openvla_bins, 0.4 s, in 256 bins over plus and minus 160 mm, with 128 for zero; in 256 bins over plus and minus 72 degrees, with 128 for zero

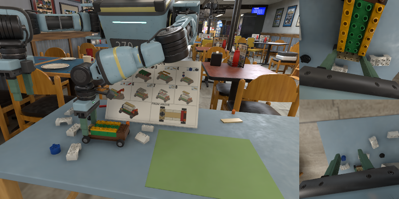R -422 -18 598, -3 93 38, 2 -38 93, 49. L -229 106 680, -3 93 37, -14 36 -92, 63. Base. Camera 401, 2 -93 -37

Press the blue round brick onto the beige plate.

128 128 128 128 128 128 113 128 124 127 128 128 128 182 128 128 128
